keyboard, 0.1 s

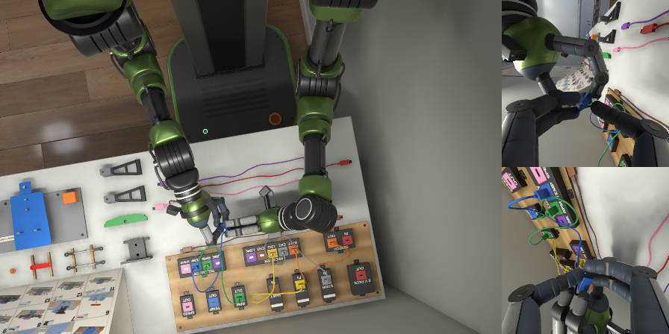R -64 1289 -51, 47 77 -44, 7 47 88, 3, tips 0 -10 128, 12 8 129, -12 13 132. L -58 1274 -53, -97 17 -17, 17 99 2, 13, tips 0 16 130, 12 -14 130, -12 -14 131. Base. Camera 1401, 0 100 8, 100 0 0

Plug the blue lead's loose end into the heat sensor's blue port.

R> x3 L> x1
